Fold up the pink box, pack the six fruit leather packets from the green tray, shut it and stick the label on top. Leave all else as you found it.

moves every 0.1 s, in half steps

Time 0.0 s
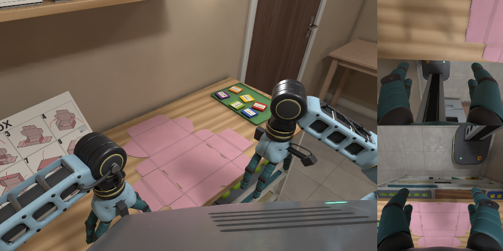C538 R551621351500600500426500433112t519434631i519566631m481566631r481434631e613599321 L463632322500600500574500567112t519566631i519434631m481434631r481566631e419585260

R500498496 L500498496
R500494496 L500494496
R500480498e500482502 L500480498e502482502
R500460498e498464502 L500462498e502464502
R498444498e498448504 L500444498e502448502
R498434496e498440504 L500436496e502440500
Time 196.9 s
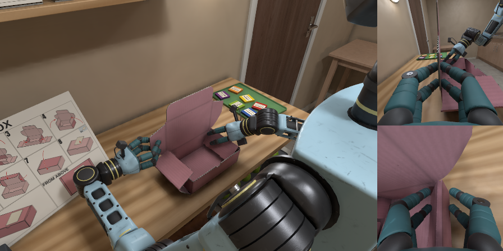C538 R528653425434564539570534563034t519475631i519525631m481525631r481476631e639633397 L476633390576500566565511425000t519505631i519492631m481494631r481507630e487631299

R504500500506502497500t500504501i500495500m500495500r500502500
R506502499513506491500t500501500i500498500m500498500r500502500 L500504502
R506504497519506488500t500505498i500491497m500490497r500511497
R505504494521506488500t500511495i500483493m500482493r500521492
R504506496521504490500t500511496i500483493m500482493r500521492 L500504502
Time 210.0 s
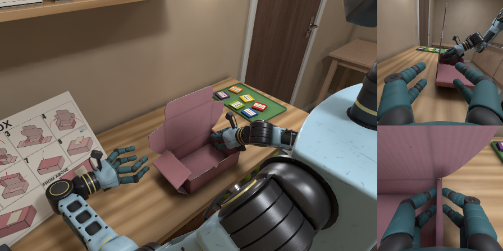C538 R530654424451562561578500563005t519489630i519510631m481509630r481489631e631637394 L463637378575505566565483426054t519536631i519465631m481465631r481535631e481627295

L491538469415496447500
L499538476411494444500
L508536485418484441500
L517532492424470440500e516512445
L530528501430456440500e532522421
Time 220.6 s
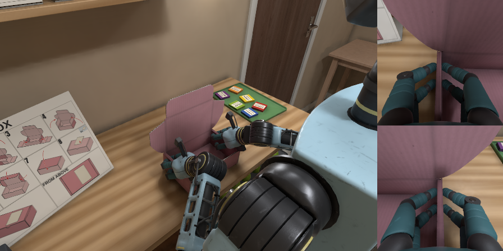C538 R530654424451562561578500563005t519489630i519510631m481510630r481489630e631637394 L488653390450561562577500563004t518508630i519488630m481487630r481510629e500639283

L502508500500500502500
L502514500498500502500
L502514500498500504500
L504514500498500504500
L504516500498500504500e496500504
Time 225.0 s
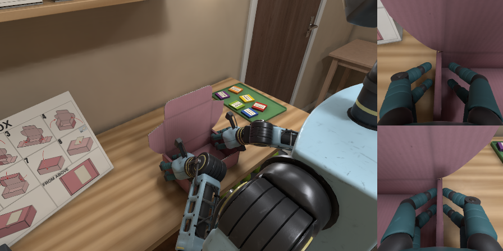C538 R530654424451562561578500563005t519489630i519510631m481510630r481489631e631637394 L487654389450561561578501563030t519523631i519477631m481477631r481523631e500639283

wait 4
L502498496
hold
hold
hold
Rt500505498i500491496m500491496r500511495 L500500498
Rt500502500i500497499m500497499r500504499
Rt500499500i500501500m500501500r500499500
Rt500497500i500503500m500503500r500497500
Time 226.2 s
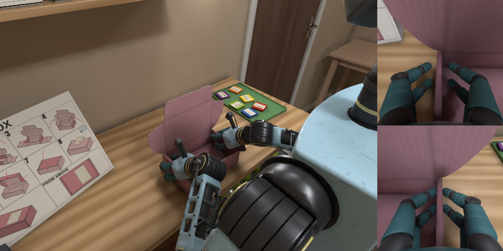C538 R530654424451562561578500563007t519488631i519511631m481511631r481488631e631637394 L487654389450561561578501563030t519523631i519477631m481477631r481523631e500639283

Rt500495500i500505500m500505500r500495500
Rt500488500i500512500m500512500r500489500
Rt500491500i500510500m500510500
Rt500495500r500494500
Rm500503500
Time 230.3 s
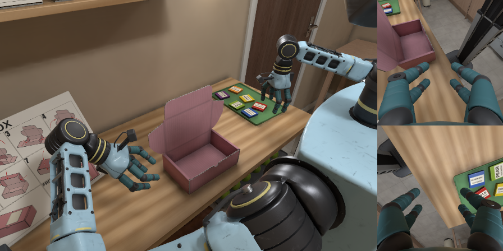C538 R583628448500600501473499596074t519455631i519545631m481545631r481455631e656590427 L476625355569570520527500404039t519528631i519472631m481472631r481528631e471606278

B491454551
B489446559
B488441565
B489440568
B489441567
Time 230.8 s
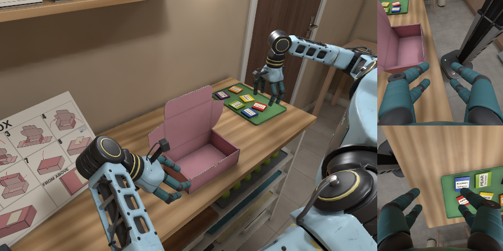C538 R579628462500600501452499588074t519455631i519545631m481545631r481455631e653590457 L496624347562570534548500412039t519528631i519472631m481472631r481528631e507606270

B489444562
B490450555
R500498498500500500500 B492459545
B494471533
B496483519
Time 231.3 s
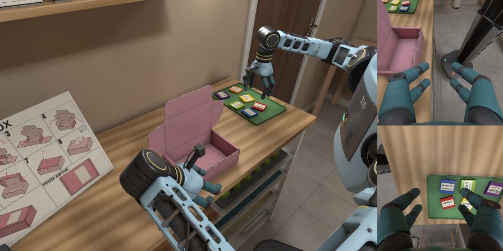C538 R573629473500600500437500577074t519455631i519545631m481545631r481455631e646591481 L513624345555570545564500423039t519528631i519472631m481472631r481528631e538606270

hold
hold
hold
hold
hold
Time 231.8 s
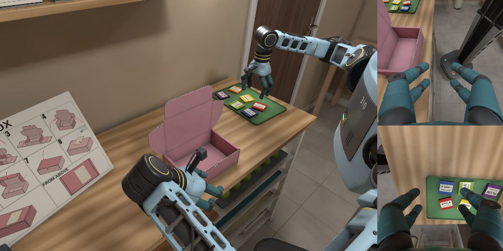C538 R571628472500600500436500577074t519455631i519545631m481545631r481455631e646590482 L513625344554570546565500424039t519528631i519472631m481472631r481528631e540606270

hold
hold
hold
R503532512500508500500t500504500i500496500m500496500r500503500
R505564529500516500500i500494500m500494500r500505500
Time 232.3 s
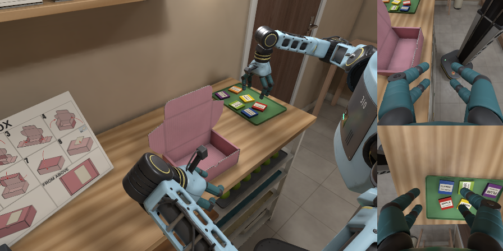C538 R572629473500600500436500577073t519456631i519545631m481545631r481455631e646590482 L513625344554570546565500424039t519528631i519472631m481472631r481528631e540606271

R508592543500522500500t500512499i500482499m500482499r500517499
R507594545500522500500t500504500i500494500m500494500r500506500
R507568533502516500500t500498500i500503500m500503500r500498500
R504536517
hold
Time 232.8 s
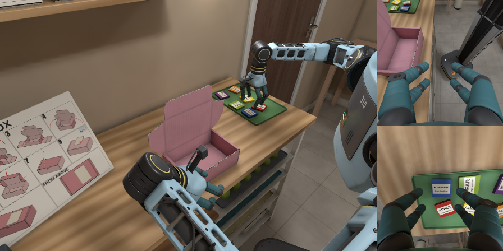C538 R572645481501600500447500585062t519460631i519539631m481539631r481461631e649591482 L513624344554570546565500424039t519528631i519472631m481472631r481528631e540606271

R502502500
hold
hold
R502530500
R502560500
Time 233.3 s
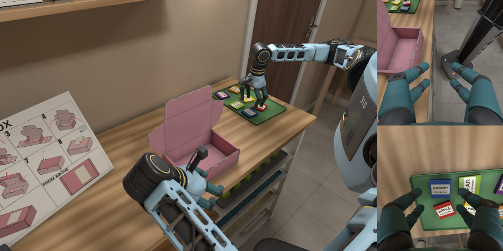C538 R572648481500600500447500585065t519459631i519541631m481541631r481460631e649591482 L513625344554570546565500424039t519528631i519472631m481472631r481528631e540606271

R502574500
R502570498
R502554498
R502540498
R502522498
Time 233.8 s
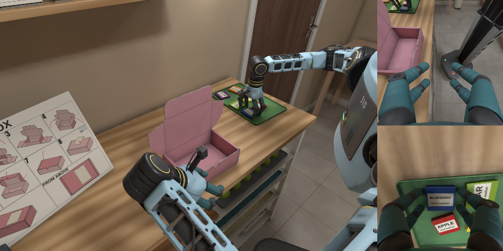C538 R572660481501600500447500585065t519459631i519541631m481541631r481459631e648597480 L513624344554570546565500424039t519528631i519472631m481472631r481528631e540606271

hold
R502504498
hold
hold
Rt500506500i500495500m500495500r500505500
hold
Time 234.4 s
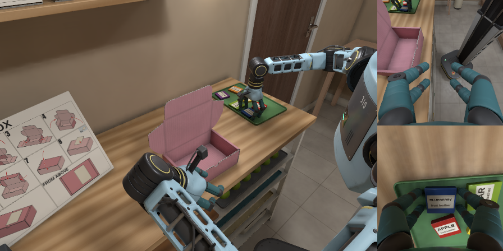C538 R572661481500600501447500585063t519460631i519540631m481540631r481460631e648597480 L513625344554570546565500424039t519528631i519472631m481472631r481528631e540606271

Rt500505500i500495500m500495500r500505500
Rt500505500i500495500m500495500r500505500
Rt500500501i500499500m500495500r500505500
Rt500501500i500498500m500498500r500502500
Rt500505499i500492499m500492499r500507499
Rt500510498i500485498m500486498r500514498
R502494498t500512498i500482497m500482497r500518497
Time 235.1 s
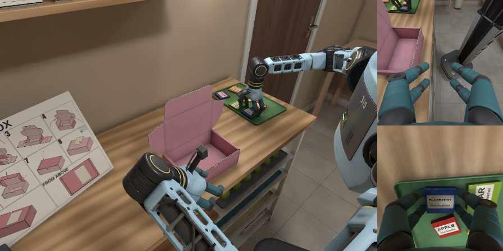C538 R572661481500600500447500585054t519465631i519536631m481535631r481465631e648597480 L513625344554570546565500424039t519528631i519472631m481472631r481528631e540606271

R502476498i500482497
R502456500
R502440500
R502436498
R502452498
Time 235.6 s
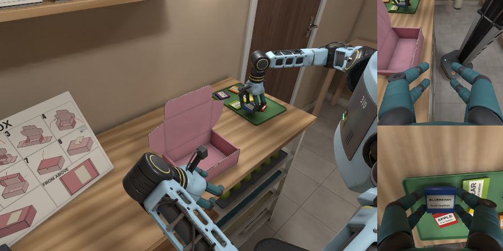C538 R572653481500600501447500585053t519466631i519535631m481535631r481466631e649593481 L513624344554570546565500424039t519528631i519472631m481472631r481528631e540606271

hold
R502490498498500500500
hold
hold
hold
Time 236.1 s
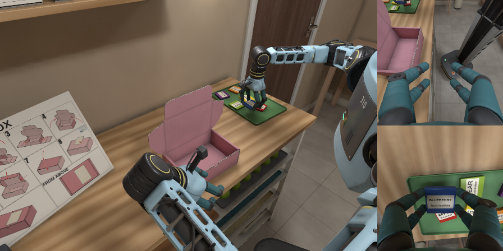C538 R572650481500600500447500585053t519466631i519535631m481535631r481466631e649592481 L513625344554570546565500424039t519528631i519472631m481472631r481528631e540606271

R494468465
R483442428500498500500
R472436384500496500500
R467452358500492500500e425560490
R462468343500492500500e407548490
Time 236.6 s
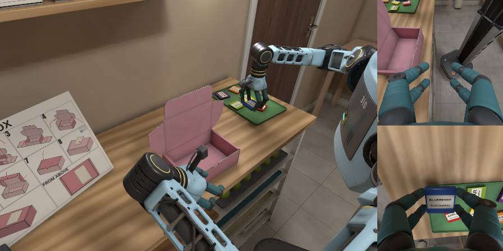C538 R569642469500600500446500584053t519466631i519535631m481535631r481466631e643598481 L513624344554570546565500424039t519528631i519472631m481472631r481528631e540606271

R459476339500490500500e390530490
R454480342500490500500e376510489
R446484347498492500500e363496482
R424488363498494500500e352480472
R402494377e347468460
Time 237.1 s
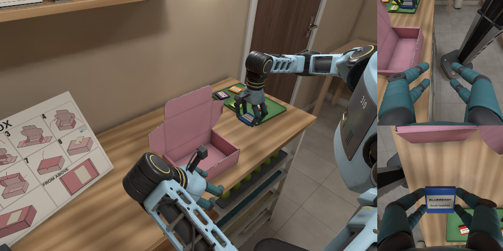C538 R557638434501600500441500580053t519466631i519535631m481535631r481466631e617601478 L513625344554570546565500424039t519528631i519472631m481472631r481528631e540606271

R385496389500496502500e349472442
R374498396e359482423
R370498398e369490406
R370498398e380486395
R370498398498498504500
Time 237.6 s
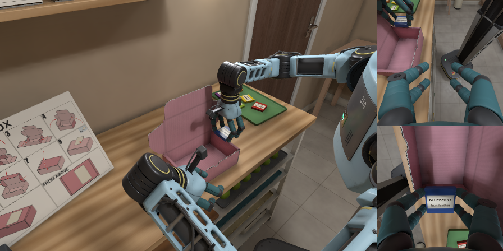C538 R532638413502600501439501579053t519466631i519535631m481535631r481466631e587597462 L513625344554570546565500424039t519528631i519472631m481472631r481528631e540606270

R374500402
R392516416500498504500
R416534435500498504500
R450562461
R474584481
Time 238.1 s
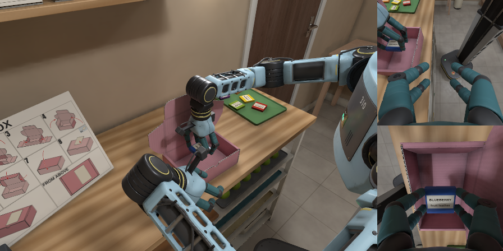C538 R511642396502600501438501579053t519466631i519535631m481535631r481466631e573595440 L513625344554570546565500424039t519528631i519472631m481472631r481528631e540606270

R493596493
R498594500
R502578500
R502556500
R504532502
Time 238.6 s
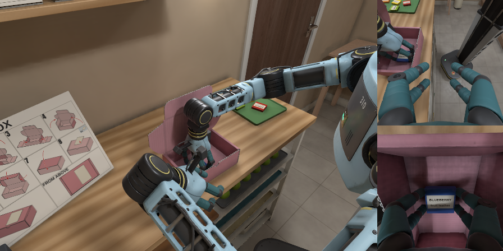C538 R509659395501600500438500578053t519466631i519535631m481535631r481466631e574601436 L513625344554570546565500424039t519528631i519472631m481472631r481528631e540606270

R504516502t500508499i500487498m500487498r500512498
Rt500503500i500495500m500496500r500504500
Rt500499500i500501500m500501500r500499500
Rt500497500i500503500m500503500r500497500
Rt500495500i500505500m500505500r500495500
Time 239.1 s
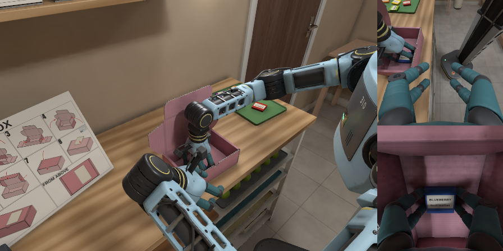C538 R509662395500600500438500578057t519464631i519537631m481537631r481464631e574602436 L513625344554570546565500424039t519528631i519472631m481472631r481528631e540606270

Rt500492500i500508500m500508500r500492500
Ri500505500m500505500
Rt500497500r500496500
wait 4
R504498500
hold
R504498502
R504498502
hold
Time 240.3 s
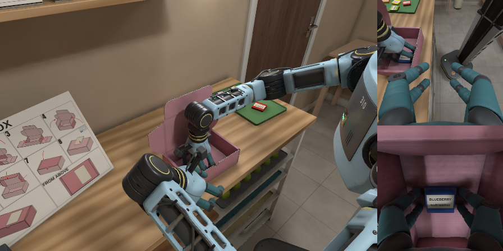C538 R509661396500600500438500578070t519457631i519543631m481543631r481457631e574602436 L513625344554570546565500424039t519528631i519472631m481472631r481528631e540606270

hold
R502458500
R504416500
R504386502
R511382507t500498500i500502500m500502500r500498500
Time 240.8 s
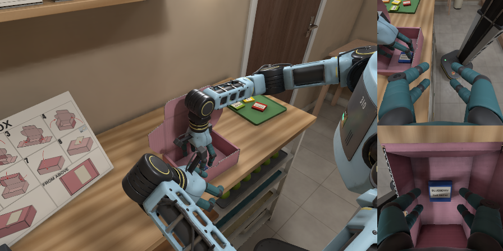C538 R509649396500600500438500578070t519457631i519543631m481543631r481457631e573599438 L513625344554570546565500424039t519528631i519472631m481472631r481528631e540606270

R534402524
R562432545m500502500
R593462570e552502598
R614484586e572494618
R627494594e590496620
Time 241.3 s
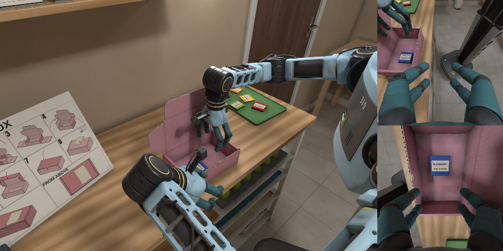C538 R524637407498600500438499578073t519455631i519545631m481545631r481455631e580597454 L513625344554570546565500424039t519528631i519472631m481472631r481528631e540606270

R631498596e603496613
R633500594
R633500596
R628502598
R618502603
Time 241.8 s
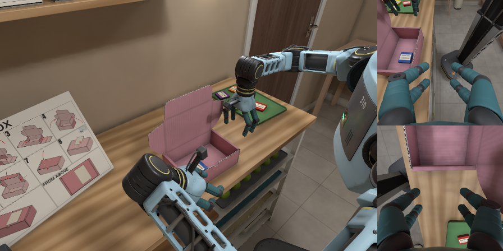C538 R548637425498600500438499578073t519455631i519545631m481545631r481455631e605596475 L513625344554570546565500424039t519528631i519472631m481472631r481528631e540606270

R593506614
R565512630
R535516642
R516518651
R506518655
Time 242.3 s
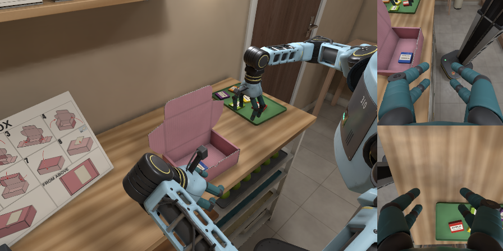C538 R560640454500600499438501578073t519455631i519545631m481545631r481455631e630589483 L513625344554570546565500424039t519528631i519472631m481472631r481528631e540606270

R504518657
R502518657
R502518657
R502520657
R502518649
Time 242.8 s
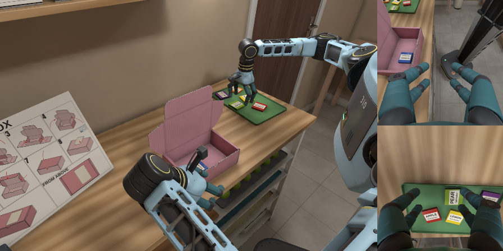C538 R560644487501600499438501578073t519455631i519545631m481545631r481455631e637587484 L513624344554570546565500424039t519528631i519472631m481472631r481528631e540606270

R503512607
hold
R502500520
hold
hold
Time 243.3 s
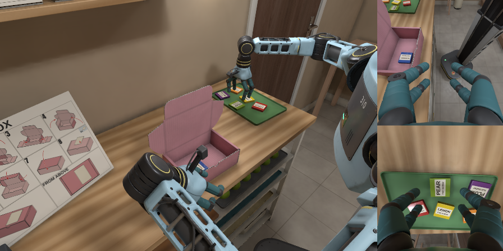C538 R560645497500600500438501578073t519455631i519545631m481545631r481455631e636587484 L513624344554570546565500424039t519528631i519472631m481472631r481528631e540606270

hold
hold
R500500498
R500500496
hold
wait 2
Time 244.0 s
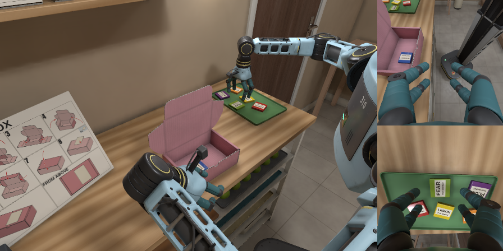C538 R560646497500600500438500578073t519455631i519545631m481545631r481455631e636587484 L513624344554570546565500424039t519528631i519472631m481472631r481528631e540606270

R500530498t500501500m500499500
R500560498t500505500i500494500m500494500r500505500
R500574498t500502500i500498500m500498500r500502500
R500570498t500504500i500494500m500494500r500506500
R502554498t500499500i500501500m500501500r500499500
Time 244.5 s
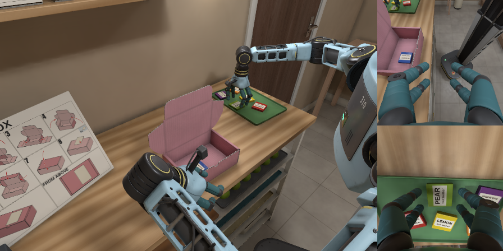C538 R560657497501600500438501578065t519459631i519541631m481540631r481459631e634590484 L513625344554570546565500424039t519528631i519472631m481472631r481528631e540606270

R502540498m500502500
R502522498
R502510498
hold
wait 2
Rt500505500i500496500m500495500r500504500
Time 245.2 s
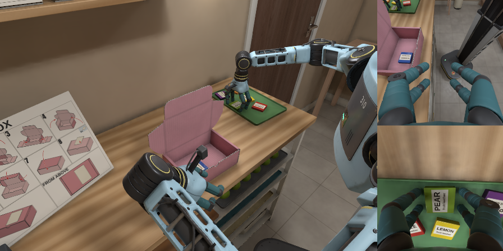C538 R560661497500600500438500578069t519458631i519542631m481543631r481457631e634592483 L513625344554570546565500424039t519528631i519472631m481472631r481528631e540606270

hold
Rt500505500i500496500m500495500r500504500
Rt500505500i500495500m500495500r500504500
Rt500505500i500495500m500495500r500504500
Rt500505500i500495500m500495500r500505500
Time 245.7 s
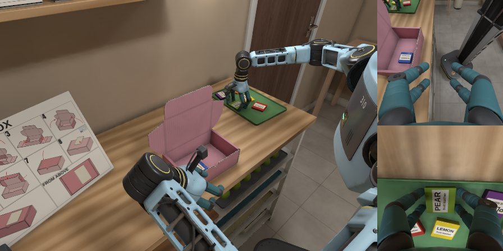C538 R560661497500600500438500578056t519465631i519537631m481536631r481462631e634592483 L513624344554570546565500424039t519528631i519472631m481472631r481528631e540606270

Rt500499500i500500499m500500499r500505500
Rt500499500r500505500
Rt500504499i500494499m500493499r500505499
Rt500509499i500486499m500486499r500512498
Rt500513498i500481497m500481497r500517496
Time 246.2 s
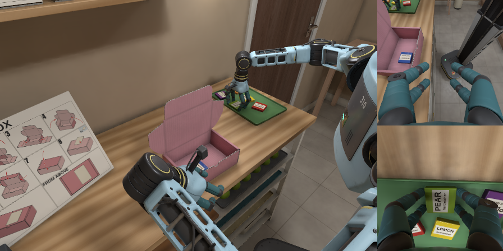C538 R560661497500600500438500578054t519466631i519536631m481535631r481465631e634592483 L513625344554570546565500424039t519528631i519472631m481472631r481528631e540606270

hold
R502488498
R502466498r500517497
R502446498
R500434498
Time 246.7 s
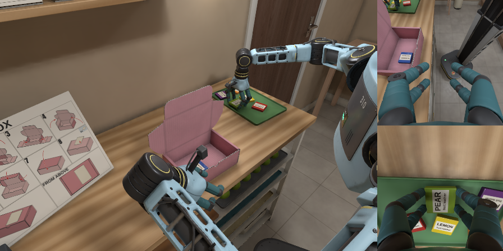C538 R560658497500600500438500578053t519466631i519535631m481535631r481466631e635590483 L513625344554570546565500424039t519528631i519472631m481472631r481528631e540606270

R502444498
R502464500
hold
hold
hold
